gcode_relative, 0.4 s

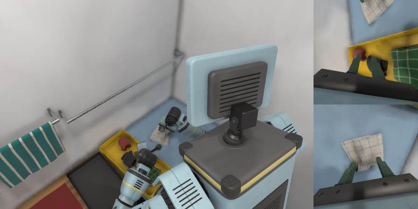R 529 -27 65, 25 10 -96, 78 57 26, 60. L 451 193 128, 71 -16 -68, -67 14 -73, 30. Base. Camera -122 456 1099, 60 -39 -70, -52 -85 2

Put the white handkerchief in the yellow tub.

T1 G91 G1 X10.1 Y8.1 Z-0.4 A2.0 B-3.0 C-0.1 S48.0
